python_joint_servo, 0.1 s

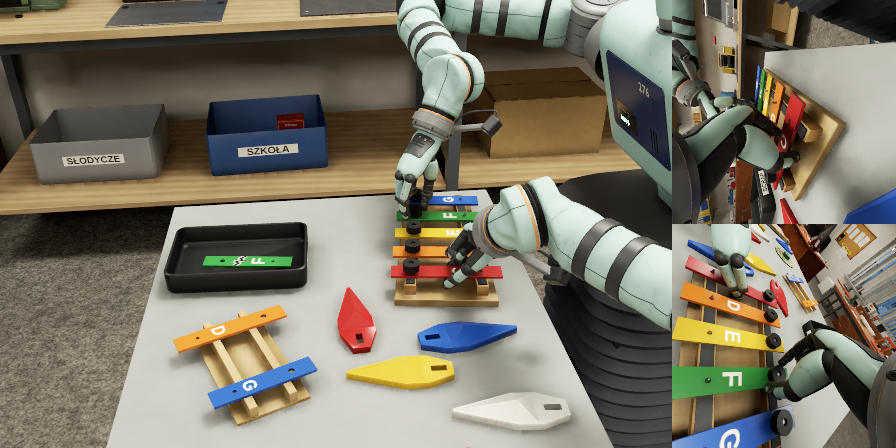R joints 104 47 -81 119 78 -75 87, 482 24 848, 0 -1 -100, 77 63 0, 17, tips 12 18 105, 13 59 105, 6 37 55. L joints 42 79 -29 132 99 -53 -40, 464 176 825, 53 -9 -85, 16 99 0, 3, tips 13 -28 104, 14 -49 105, 5 -37 55. Torso joints 128. Camera 669 954 1395, -6 -85 -52, -100 9 -4
right.servo_j([1.812, 0.818, -1.407, 2.085, 1.365, -1.301, 1.513])
right.gripper.move(0.017)
right.move_thumb(0.012, 0.018, 0.105)
right.move_index(0.013, 0.059, 0.105)
right.move_middle(0.006, 0.037, 0.055)
left.servo_j([0.738, 1.374, -0.511, 2.304, 1.722, -0.924, -0.692])
left.gripper.move(0.003)
left.move_thumb(0.013, -0.028, 0.104)
left.move_index(0.014, -0.049, 0.105)
left.move_middle(0.005, -0.037, 0.055)
torso.move(0.128)

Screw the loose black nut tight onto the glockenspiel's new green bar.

right.servo_j([1.775, 0.849, -1.378, 2.058, 1.399, -1.167, 1.226])
right.gripper.move(0.009)
right.move_thumb(0.012, 0.024, 0.105)
right.move_index(0.013, 0.055, 0.105)
right.move_middle(0.005, 0.037, 0.063)
left.servo_j([0.738, 1.377, -0.510, 2.306, 1.723, -0.924, -0.690])
left.gripper.move(0.000)
left.move_thumb(0.012, -0.036, 0.102)
left.move_index(0.014, -0.043, 0.103)
left.move_middle(0.005, -0.038, 0.053)
